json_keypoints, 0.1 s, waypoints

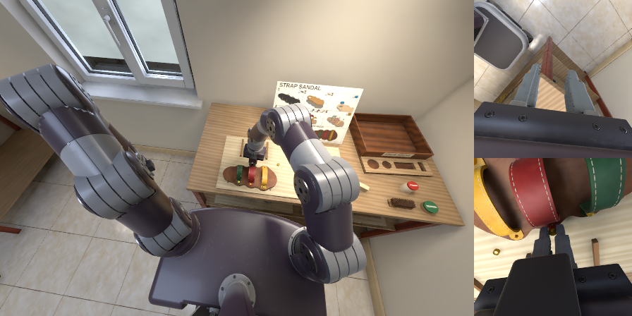R 448 -9 62, -1 0 -100, 9 100 -1, 11. L 253 402 165, 1 1 -100, 84 54 1, 38. Base. Camera 9 12 842, 50 7 -86, 14 -99 0
{"right": {"points": [449.6, -8.6, 182.4, 446.3, -24.7, 62.5, 449.3, 6.4, 62.3]}, "left": {"points": [252.5, 401.5, 284.8, 277.6, 418.0, 165.0, 228.6, 386.5, 164.6]}, "base": [0.0, 0.0, 0.000]}

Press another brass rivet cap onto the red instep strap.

{"right": {"points": [446.4, -8.5, 181.1, 443.1, -18.8, 61.1, 445.1, 1.2, 61.1]}, "left": {"points": [251.9, 400.4, 284.8, 277.6, 417.4, 165.2, 228.6, 385.7, 164.4]}, "base": [0.2, 0.5, 0.000]}
